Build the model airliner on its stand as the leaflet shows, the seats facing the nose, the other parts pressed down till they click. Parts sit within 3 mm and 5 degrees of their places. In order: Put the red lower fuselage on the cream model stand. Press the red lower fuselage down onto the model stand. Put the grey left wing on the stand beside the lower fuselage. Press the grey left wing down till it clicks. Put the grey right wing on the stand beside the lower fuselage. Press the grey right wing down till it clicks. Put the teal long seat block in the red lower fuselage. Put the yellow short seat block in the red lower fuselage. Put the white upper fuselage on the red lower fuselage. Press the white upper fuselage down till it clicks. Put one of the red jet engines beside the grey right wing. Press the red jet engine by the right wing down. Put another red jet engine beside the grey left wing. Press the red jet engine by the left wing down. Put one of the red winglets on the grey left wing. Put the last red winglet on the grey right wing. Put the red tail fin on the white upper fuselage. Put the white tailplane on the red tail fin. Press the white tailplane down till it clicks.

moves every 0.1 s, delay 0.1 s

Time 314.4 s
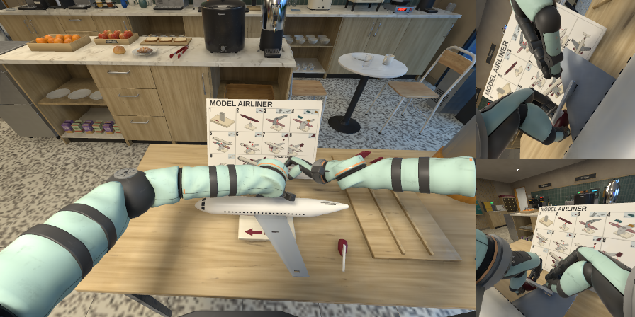C545 R526618353426567489486500599000t512533603i518540605m504541605e611553294 L508632354474596503493502400020t514479605i517445605m504445605e446578310 E500542

R488513497
R494511498
R498508499
R499506499 L499499499
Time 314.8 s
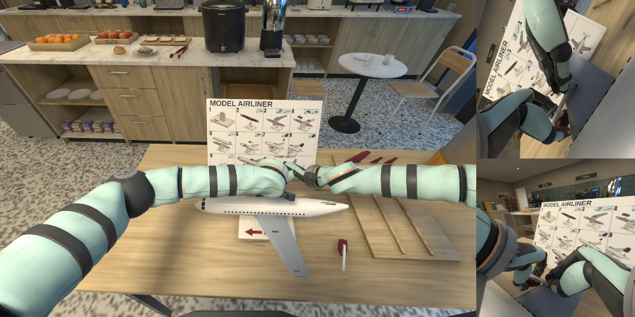C545 R523624353427567489486500599000t512533603i518540605m504541605e609560294 L508632354474596503493502400021t514479605i518445605m504445605e446578310 E500542

R499506499
R499508498t500503499
R500509498
L499499500t500486496m500505498
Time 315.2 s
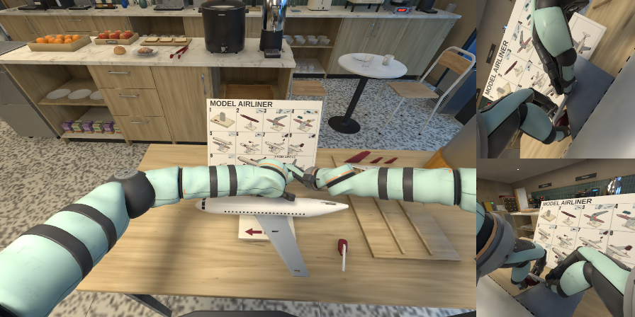C545 R523624354426567490486499599000t512533603i518540605m504539603e609561295 L508632354474596504493502400020t514479605i518445605m504446605e446578310 E500542

R500504497
R500498497
R503490499 L499498500
R509480500 L499497499
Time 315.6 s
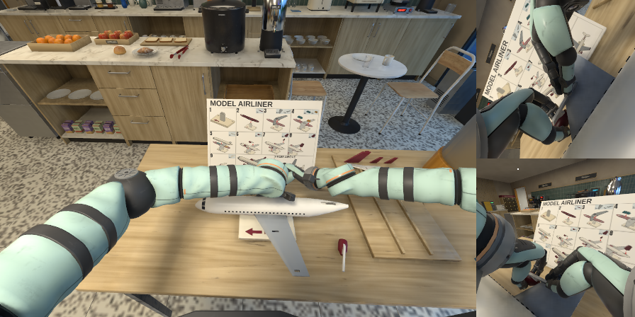C545 R523624353426567490486500599000t511533603i518540605m504540604e609560295 L508632354474596503493502400021t514479605i517445605m504446605e446578310 E500542

R512474500 L498496499
R512475501
R509481500 L499496499
hold
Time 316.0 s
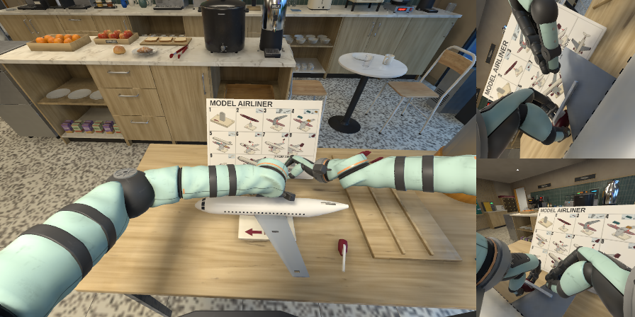C545 R528615354426567490486500599000t511533603i518540605m504541605e611550293 L508632354474596503493502400021t514479605i518446605m504446605e445578310 E500542

hold
R499498499
hold
hold
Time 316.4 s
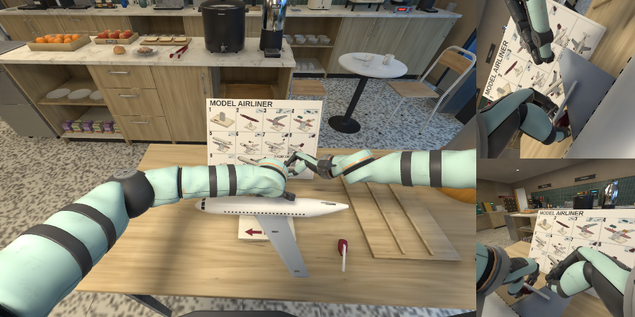C545 R529613354426567489486500599000t511533603i518540605m504541605e612548292 L508631354474596503493502400021t514479605i518446605m504446605e445578310 E500542

Lt499492498i500504499m500502499
Rt501503499 Lt500501500i500501500m500501500
Li500499500m500499500
Lt500501500i500498500m500498500
Lt500501500i500497500m500497500
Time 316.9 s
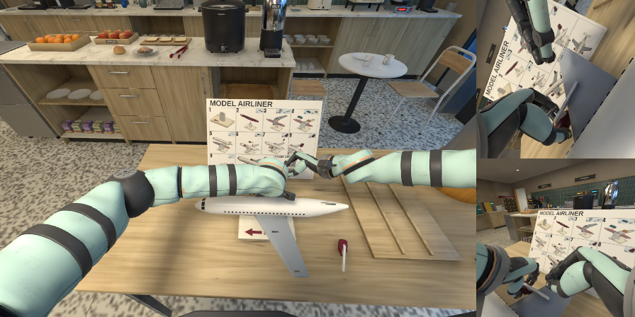C545 R529613354426567489486500599000t512533603i518540605m504541605e612547292 L508631354474596503493502400024t514482605i518445605m504445605e445578310 E500542

Lt500502500i500497500m500497500
Lt499507499i500492500m500492500
Lt499505500
Lt499502500
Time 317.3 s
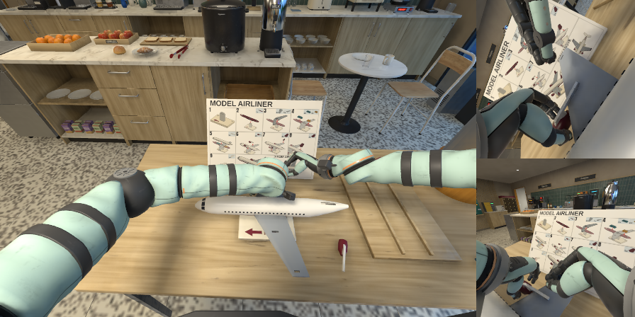C545 R529613354426567489486500599000t512533603i518540605m504541605e612548292 L508631354474596503493502400036t513487605i518438605m504438605e446578310 E500542

hold
L499498498m500499500
L499496498
L500491498
L502485499
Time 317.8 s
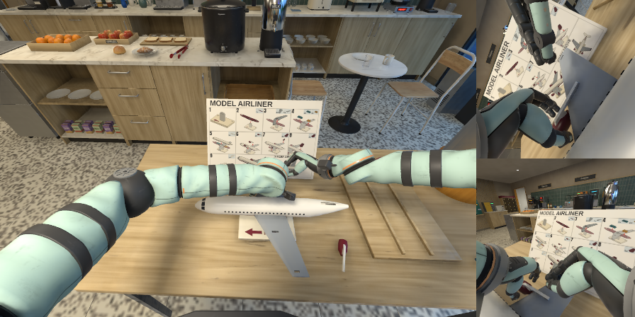C545 R529613354426567489486500599000t512533603i518540605m504541605e612548293 L508631354473596503493502400038t513486605i518436605m503436605e445578310 E500542

L502479499
L503475498
L503475498
L502478498
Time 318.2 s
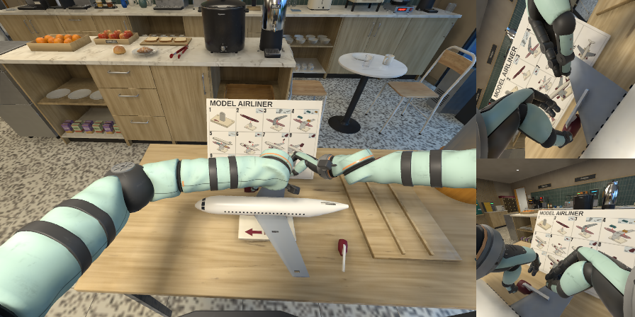C545 R529613354426567489486500599000t512533603i518541605m504541605e612548292 L509622354474596503493502400038t513486605i518436605m503436605e446575311 E500542

L501484499
L500492499
hold
hold
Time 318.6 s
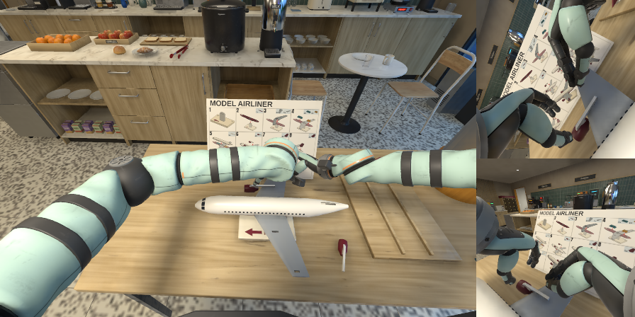C545 R529613354426567489486500599000t512533603i518541605m504541605e612548293 L510616354474596503493502400038t513486605i518436605m503436605e447572312 E500542

Rt501503500 L499488489
L499478479e497490504
L499480472
Rt501503499 L499487469
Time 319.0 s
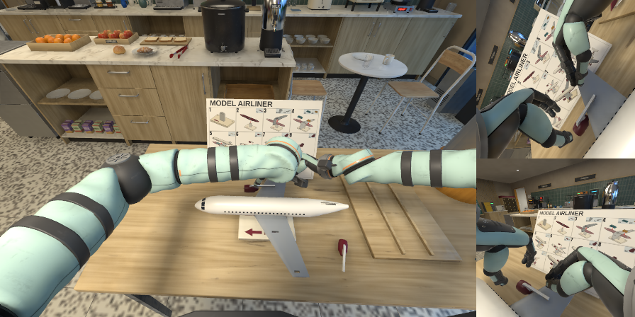C545 R529613354426567489486500599000t512534604i518541605m504541605e612547292 L510610348474596504493502400038t513486605i518436605m503436605e445569313 E500542

L499493480
L499497493
Ri500499499
hold
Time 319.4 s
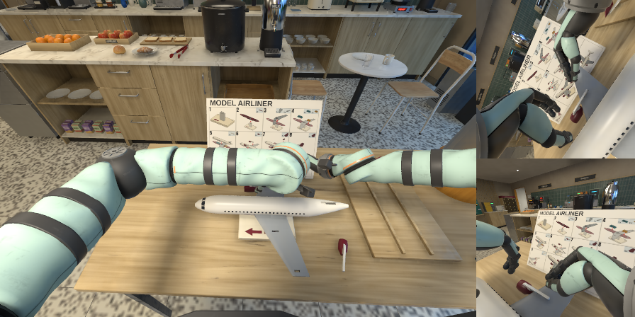C545 R529613354426567489486500599000t512534603i518541605m504541605e612547293 L510608341474596504493502400038t513486605i518436605m503436605e445568314 E500542

B500499500
B499494500
Ri500501500 B497486499
B496475498
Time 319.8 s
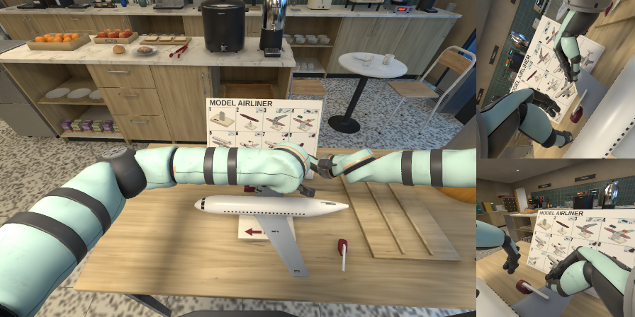C545 R530613353427567489486500599000t512534604i518540605m504541605e614547292 L511608341474596503493502400038t513486605i518436605m503436605e448568313 E500542

L504498497 B494465498
B492457497
B491449497
B490443497
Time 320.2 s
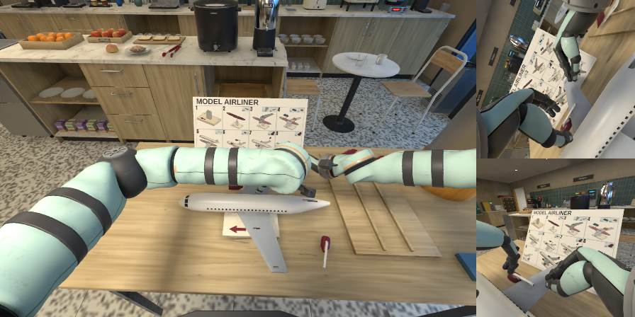C545 R530613353427567489486500599000t512534604i518540605m504541605e616547291 L511608341474596503493502400038t513486605i518436605m503436605e450568313 E500542

Rt500503499 B489439496
B489436496
B489435496
B488436496
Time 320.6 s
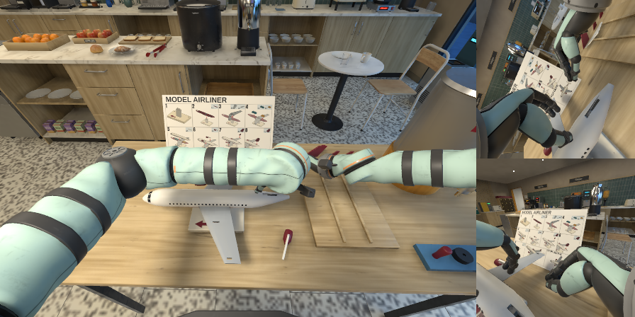C545 R529613354427567489486500599000t511534604i518540605m504541605e612547292 L511608341474596503493502400038t513486605i518436605m503436605e446568314 E500542

B489439496
B490443496
Ri501502500 B491449497
B492456497
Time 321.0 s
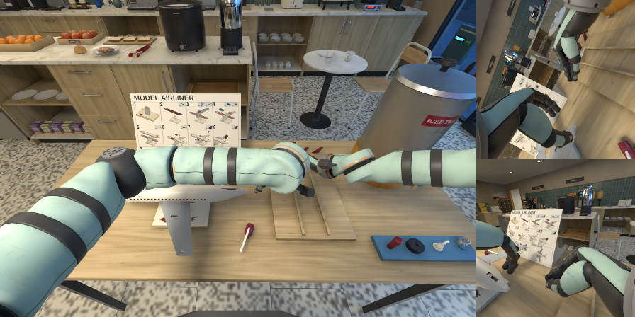C545 R529613354426567489486500599000t511534603i518540605m504541605e610547293 L510608341473596503493502400038t513486605i518436605m503436605e444568314 E500542

B494464497
B496474498
B497484499
hold
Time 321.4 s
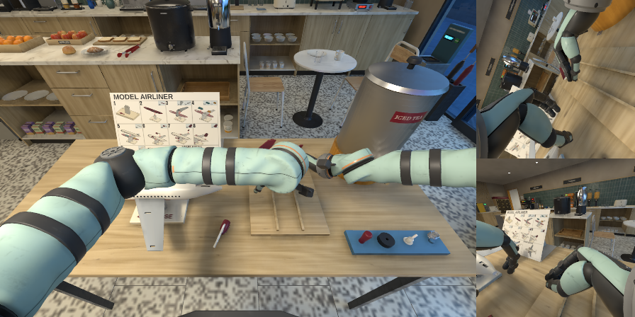C545 R528613354426567489486500599000t511534603i519540605m504541605e609547293 L509608341473596503493502400038t513486605i518436605m503436605e443568314 E500542

hold
hold
hold
Ri500501500
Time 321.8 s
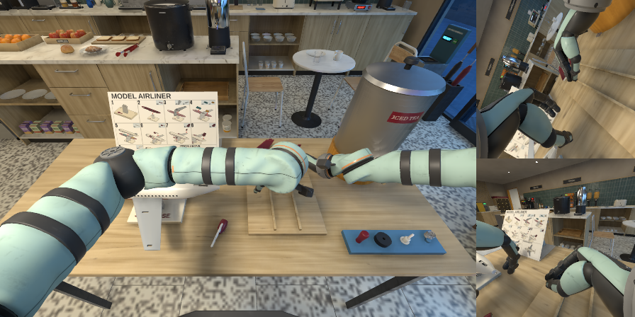C545 R529613354427567489486500599000t511534603i519540605m504541605e612547293 L510608341474596503493502400038t513486605i518436605m503436605e445568314 E500542

hold
hold
hold
hold
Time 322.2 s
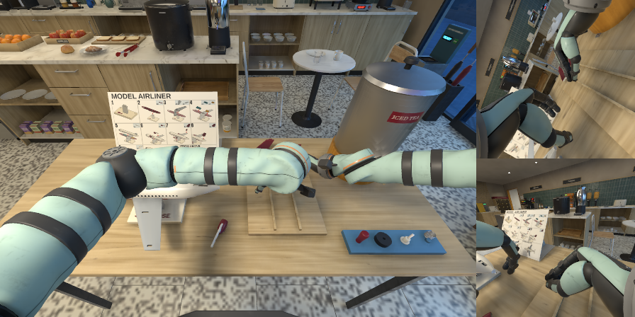C545 R529613354426567489486500599000t511534603i519540605m504541605e611547292 L510608341473596503493502400038t513486605i518436605m503436605e445568314 E500542

hold
L497497497500505500500t500503500i500497500m500497500
L495496495500510500500
L491499494500514500500
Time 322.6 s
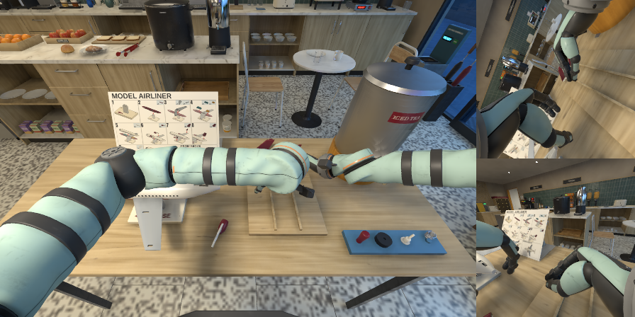C545 R529613354426567489486500599000t511534603i519540605m504541605e612547292 L510608341474596505488502401040t513487605i518434605m503434605e442568314 E500542

L488503493500517500500
L486506492500519500500
L486507492499519500500
L486508492499518500500
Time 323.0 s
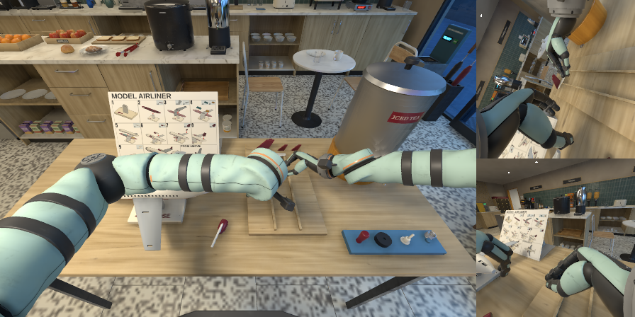C545 R529613354426567489486500599000t511534603i519540605m504541605e612547292 L506610338475596511465502406043t513489605i518433605m503433605e433572313 E500542

L486509492499518500500
L487509492500519500500
L487510492500519500500
L487511493499518500500
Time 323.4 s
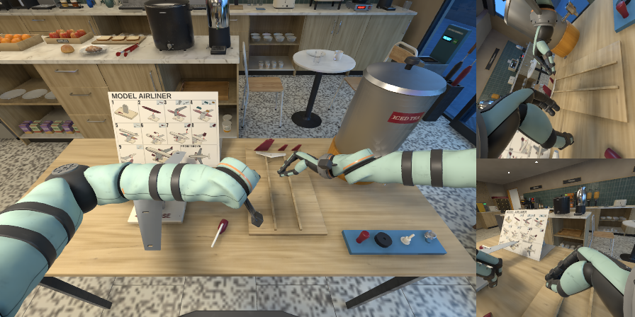C545 R529613354426567489486500599000t511534603i519540605m504541605e612547292 L500615335480596518437501422043t513489605i518433605m503433605e417576308 E500542

L487510493499518500500
L487510493499518500500
L488511493499519500500
L488512494500519500500
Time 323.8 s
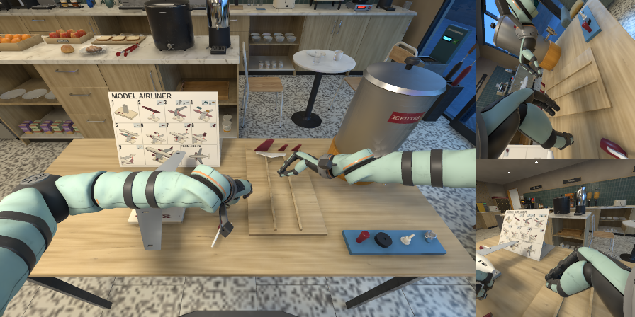C545 R529613354426567489486500599000t511534603i519540605m504541605e612547292 L495620332485596522418500443043t513489605i518433605m503433605e407577304 E500542

L488512494500518500500
L489512494499518500500
Rt501503499 L489512495499519500500
L490513495500519500500
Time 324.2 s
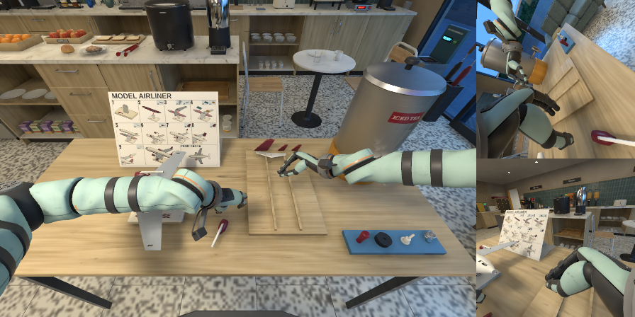C545 R529613354426567489486500599000t511534603i519540605m504541605e612547293 L491625331491596525406500466043t513489605i518433605m503433605e400576300 E500542

L490513495500519500500
L491513496499518500500
L492514497500518500500
L493514498500519500500
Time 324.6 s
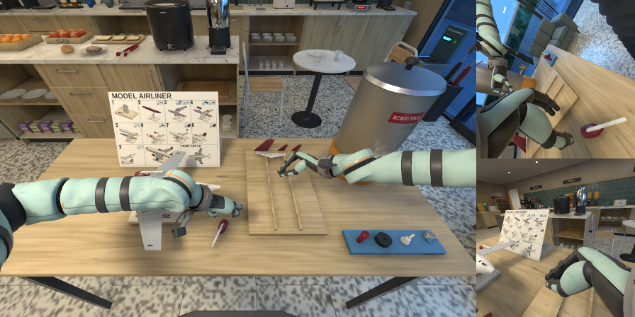C545 R529613354427567489486500599000t512534603i519540605m504541605e612547293 L486632329499597526400500497043t513489605i518433605m503433605e395573298 E500542

L495514498500519501500
L496512498500517501500
L498509499500515500500
L499506499500512500500
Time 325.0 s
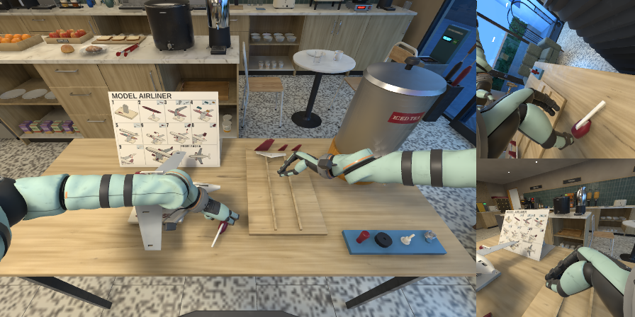C545 R529613354427567489486500599000t512534603i519540605m504541605e612547292 L485638328505597525402499521043t513489605i518433605m503433605e396571299 E500542

L499504499500509500500
L499501499500505500500
L500499499
hold
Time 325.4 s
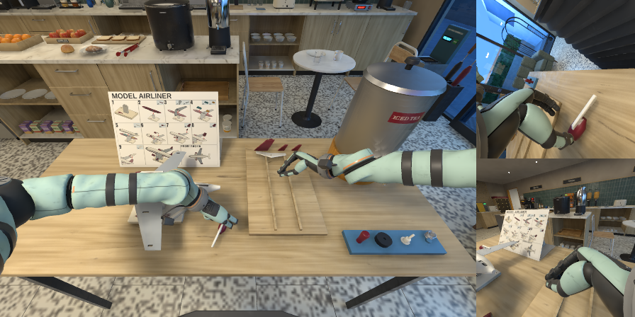C545 R529613354427567489486500599000t512534603i519540605m504541605e612547292 L484641328509597524406500535043t513489605i518433605m503433605e398573300 E500542

hold
L498509501
L498519502
L499520502
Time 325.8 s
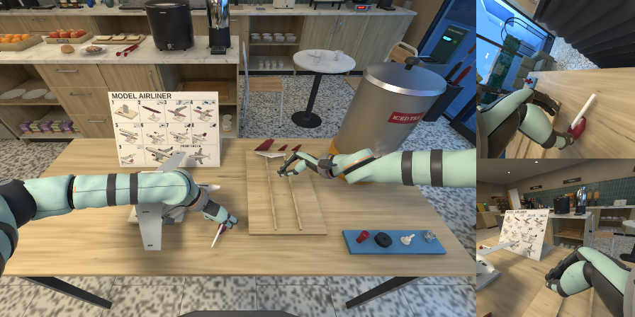C545 R529613354427567489486500599000t512534603i519541605m504541605e612547293 L484644329508597524406499535043t513489605i518433605m503433605e399576299 E500542

L500517502
L500513502
L500510500
L500506500
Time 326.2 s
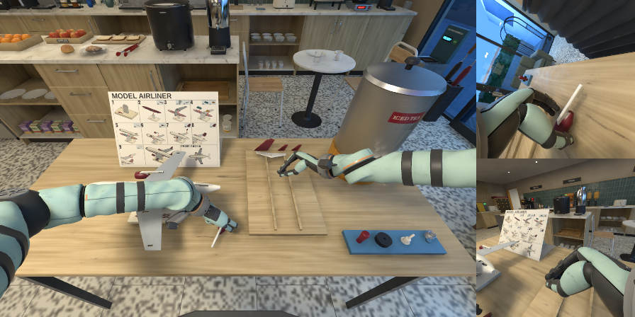C545 R529613354427567489486500599000t512534603i519541605m504541605e612547292 L484651330509597524406500535043t513489605i518433605m503433605e400579299 E500542

L500503500
hold
hold
hold
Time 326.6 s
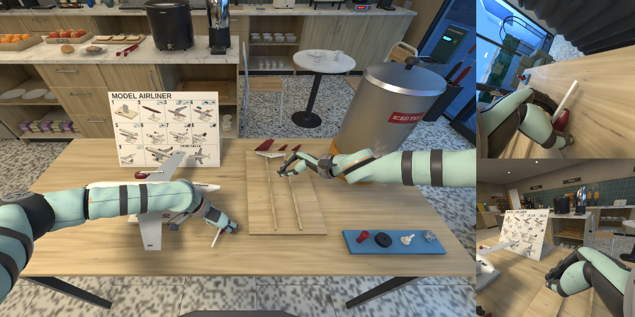C545 R529613354427567489486500599000t512534603i519541605m504541605e612547292 L484653331508597524406499535043t513489605i518433605m503433605e401581298 E500542

Lt500494500i500505500m500505500
hold
Li500505500m500505500
Lt500495500i500506500m500505500
Rt501503500 Lt500495500i500505500m500504500
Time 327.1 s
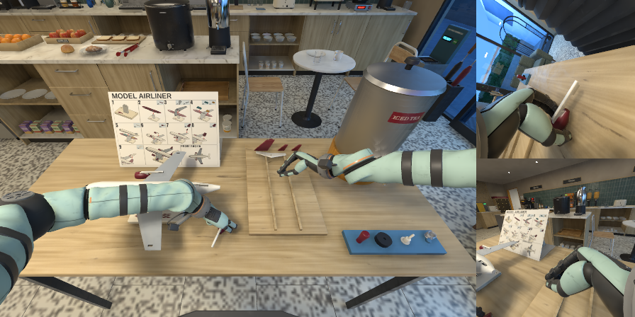C545 R529613354427567489486500599000t512534603i519541605m504541605e612547292 L484653331508597524406499535031t513483605i518439605m504439605e401581298 E500542

Ri499499500 Lt500495500i500506500m500505500
Rt501504499 Lt500495500i500506500m500505500
Lt500495500i500506500
Rt501503499 Lt500499499i500500499
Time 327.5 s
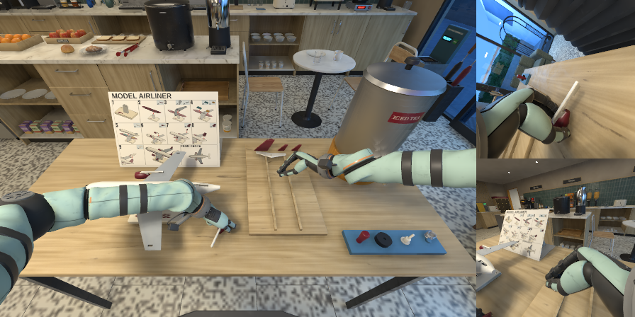C545 R529613354427567489486500599000t512535604i518542605m504541605e612547292 L484653331508597524406499535023t513479605i518444606m504444605e401581299 E500542

Lt500493498i500504498m500501499
Lt501488497i500507498m500502499
Lt501484496i499510498m500503499
L500498498m500504499
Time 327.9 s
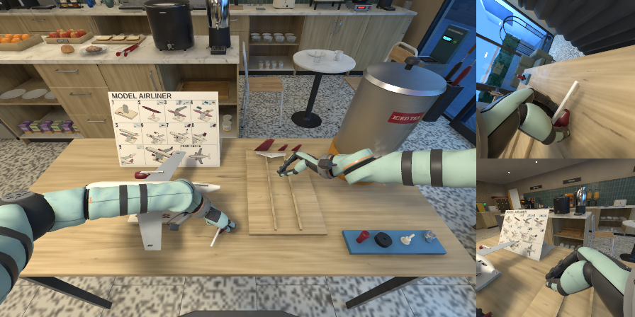C545 R529613354427567489486500599000t512535604i518542605m504541605e612547292 L484653331508597524406499535021t513478605i518444605m504444605e401581298 E500542

L500497498i499510497
L500494499m500505498
L500491499
L500488499
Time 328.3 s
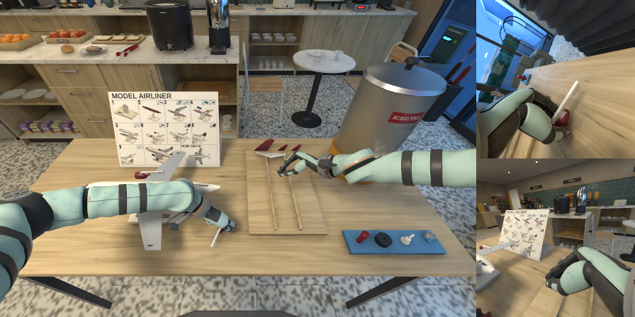C545 R529613354427567489486500599000t512535604i518542605m504541605e612547292 L485651331508597524406499535021t512478605i517445605m503444605e401580299 E500542

L499484499e498488504
L499480499
L500477499
Rt501503499 L500478499
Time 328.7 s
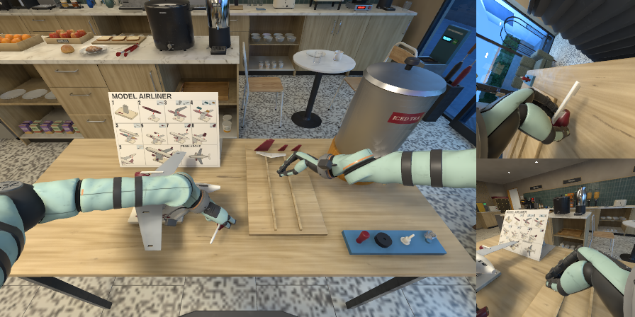C545 R529613354427567489486500599000t512535604i518542605m504541605e612547292 L484645331508597525406499535021t512478605i517445605m503444605e399576300 E500542

L500482499
L500487499
hold
hold
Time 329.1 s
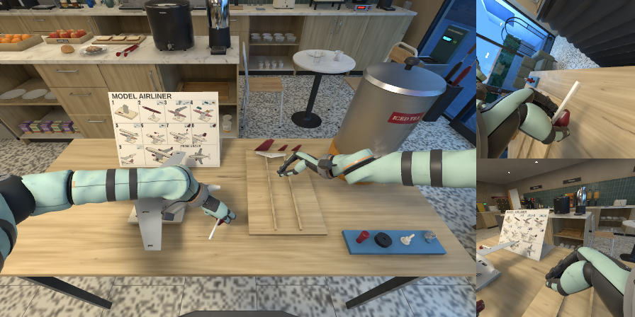C545 R529613354427567489486500599000t512535604i518542605m504541605e612547293 L484638331508597524406499535021t512478605i517445605m503444605e398571301 E500542

hold
hold
L498493499500496500500
L496487499500490500500
L492484499500486500500
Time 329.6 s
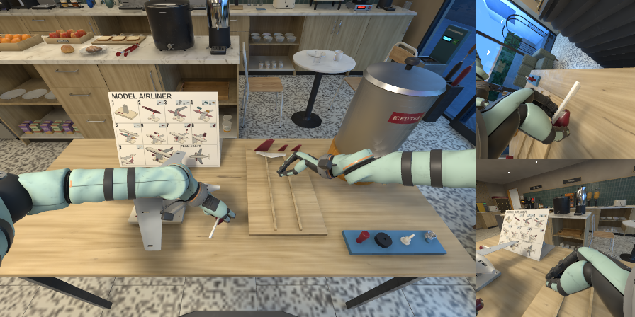C545 R529613354427567489486500599000t512535604i518542605m504541605e612547292 L484637331507597525405499530021t512478605i517445605m503444605e397570301 E500542

L487482498500483500500
L483481498500482499500
L479482499499482499500
L477484499499482500500
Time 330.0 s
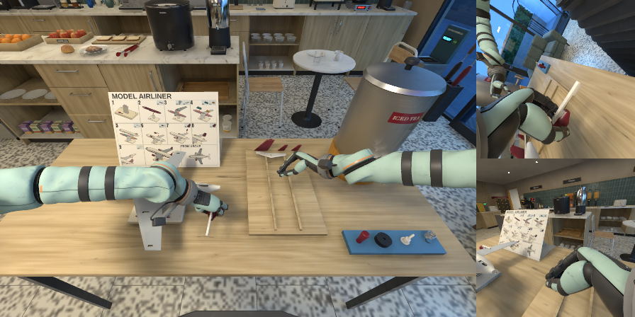C545 R529613354426567489486500599000t512535604i518542605m504541605e612547293 L476628331500597525400500501021t512478605i517445605m503444605e389563296 E500542

R498498499 L476486499500482500500
R492495497 L475487499500482500500
R484491494 L474488499500482500500
R473490492 L474489499500482499500
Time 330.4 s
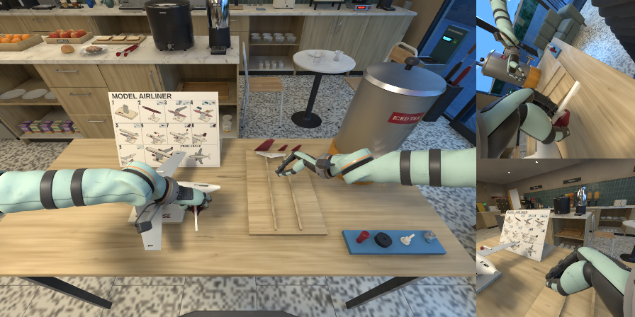C545 R527612353427567489486500599000t512535604i518542605m504541605e612547293 L466623331494597524403500477021t512478605i517445605m503444605e382560290 E500542

R465491491500499500500 L474490499500482499500
R459491489 L473491498500482500500
R455492488 L473491499500482500500
R454493487 L473492500500482500500
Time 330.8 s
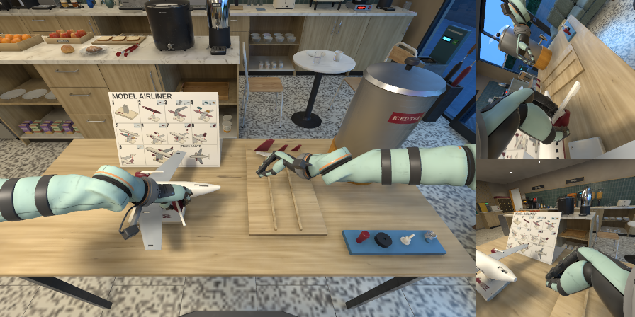C545 R508608348427567489485500599000t512535604i518542605m504541605e605552299 L453619330488597522415501448021t512478605i517445605m503444605e374557279 E500542

R454494487e474512519 L473493499500482500500
R454495487 L473494499500482500500
R454495487501499500500 L473495499500482500500
R454496487 L473496499500482500500
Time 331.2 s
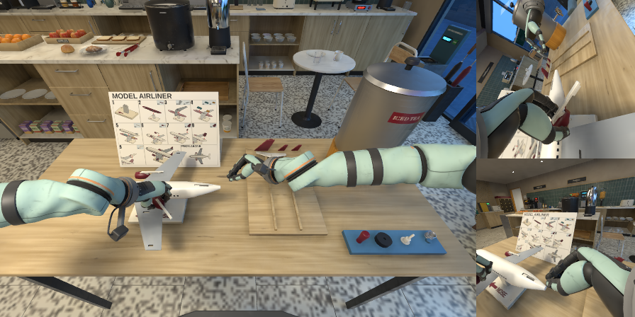C545 R488606343427567488484500599000t512535604i518542605m504541605e592557308 L440617330483597517433502426021t512478605i517445605m503444605e370553272 E500542

R454497487e462511516 L473497499500482500500
R454498488500500501500e460509514 L473500499500482500500
R454499488 L473501499500482500500
R454500487500499500500 L474503499501482501500
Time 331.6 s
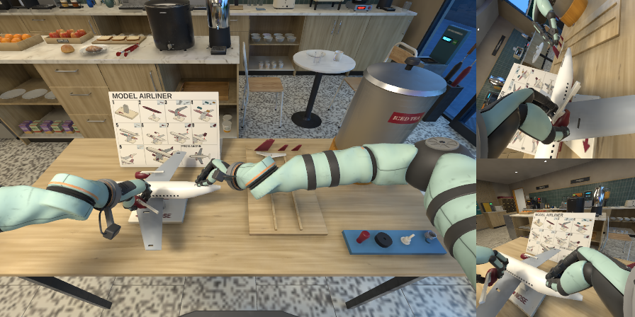C545 R469606339427567488484500599000t512535604i518542605m504541605e580561313 L430617330480597513453502412021t512478605i517445605m503444605e368551267 E500542

R455502487 L476507499501482501500
R457503488e458510503 L478511500500482500500
R460505489e460509500 L482514499500482500500
R467507491e466510497 L489514499500483501500
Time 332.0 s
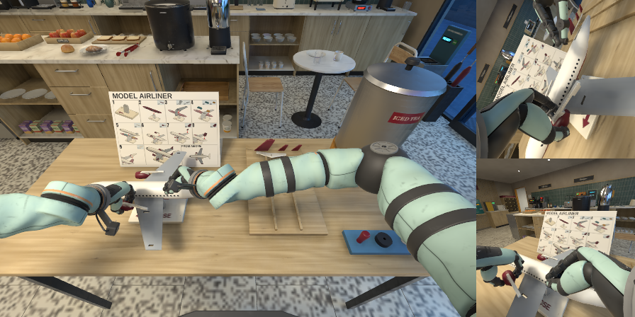C545 R449608333427567487483501598000t512535604i518542605m504541605e560565315 L419621330478597507479502402021t512478605i517445605m503444605e367551264 E500542

R474508493501500501500e473510496 L494513499500485501500
R483509495 L498511499501489500500
R490508496 L501507499501492500500
R496504498500500500500 L501502500
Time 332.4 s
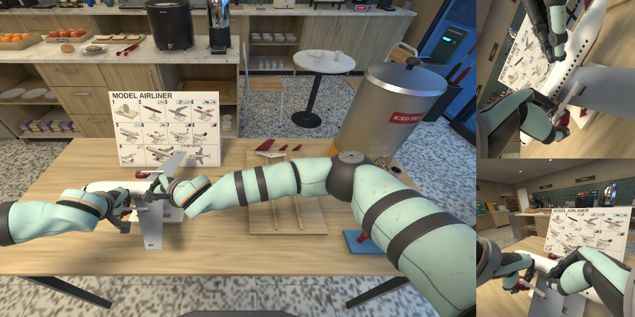C545 R438612331427567487482500598000t512535604i518542605m504541605e548570314 L416628330477597503499503400021t512478605i517445605m503444605e368558266 E500542

R500500499 L501500499
hold
L501498499
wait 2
R502498499 L502498500
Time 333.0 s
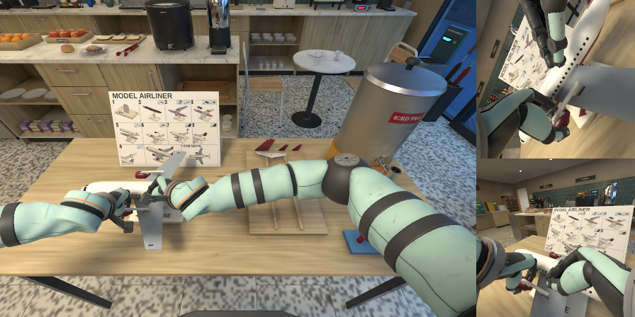C545 R437613330427567487482500598000t512535604i518542605m504541605e547571313 L416628330476597502501503400021t512478605i517445605m503444605e368559266 E500542

R503498499
L502498499
L502498499
hold
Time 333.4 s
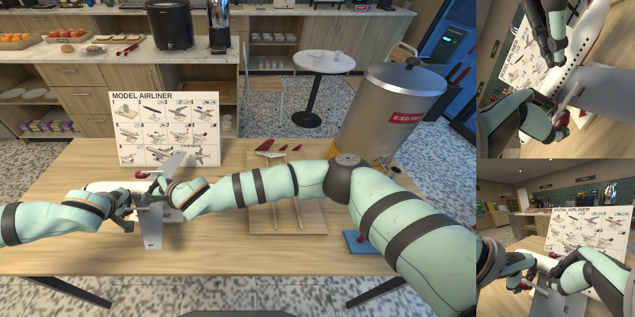C545 R438613330427567487482500598000t512535604i518542605m504541605e547571313 L416628330476597502501503400021t512478605i517445605m503444605e369559267 E500542

hold
R500501499 L501500498499499500500
R499503499 L502502497
R498503498 L502502497
R498503498 L501501499
